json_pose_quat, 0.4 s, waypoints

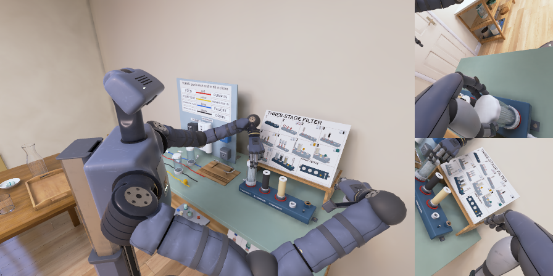R 697 -141 260, 29 31 -91, 22 90 37, 96, tips 15 -12 123, 21 106 124, 4 106 125, -13 107 122, -28 104 102. L 535 288 173, 0 1 -100, 13 99 1, 47, tips 16 -14 124, 24 -76 125, 6 -77 125, -9 -41 57, -22 -41 52. Base. Camera 213 -602 742, 9 91 -41, 99 -12 -3
{"right": {"position": [0.697, -0.141, 0.260], "rotation": [0.124, 0.139, 0.967, 0.176], "gripper": 0.096, "thumb": [0.015, -0.012, 0.123], "index": [0.021, 0.106, 0.124], "middle": [0.004, 0.106, 0.125], "ring": [-0.013, 0.107, 0.122], "little": [-0.028, 0.104, 0.102]}, "left": {"position": [0.535, 0.288, 0.173], "rotation": [0.000, 0.065, 0.998, 0.004], "gripper": 0.047, "thumb": [0.016, -0.014, 0.124], "index": [0.024, -0.076, 0.125], "middle": [0.006, -0.077, 0.125], "ring": [-0.009, -0.041, 0.057], "little": [-0.022, -0.041, 0.052]}, "base": [0.000, 0.000, 0.000]}

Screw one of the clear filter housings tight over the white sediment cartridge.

{"right": {"position": [0.698, -0.141, 0.260]}, "left": {"position": [0.537, 0.288, 0.173], "rotation": [0.000, 0.115, 0.993, 0.004], "gripper": 0.053, "thumb": [0.016, -0.011, 0.125], "index": [0.024, -0.080, 0.125], "middle": [0.006, -0.081, 0.125], "ring": [-0.009, -0.041, 0.058], "little": [-0.021, -0.041, 0.052]}}
